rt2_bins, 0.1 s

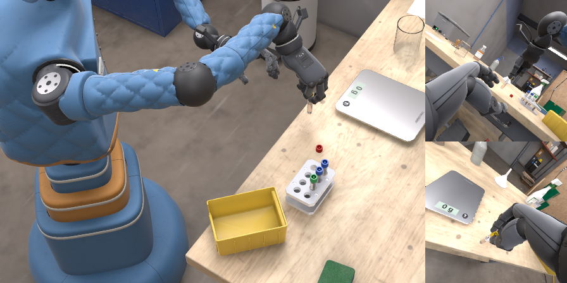R 657 -239 100, 0 0 -100, 54 -84 0, 6, tips 16 34 123, 24 57 124, 6 57 123, -14 43 56. L 549 -101 52, 5 -99 -14, -97 -2 -26, 52, tips 18 -13 124, 27 -81 125, 6 -81 125, -16 -88 121. Camera 314 -1375 1409, 5 62 -78, 98 -17 -7

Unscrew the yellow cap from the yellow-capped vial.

0 128 128 128 128 128 128 255 128 128 128 128 128 128 128 128 128 128 128 128 128 128 128 128 128 128 196 147 110 119 128 130 122 128 127 124 128 133 122
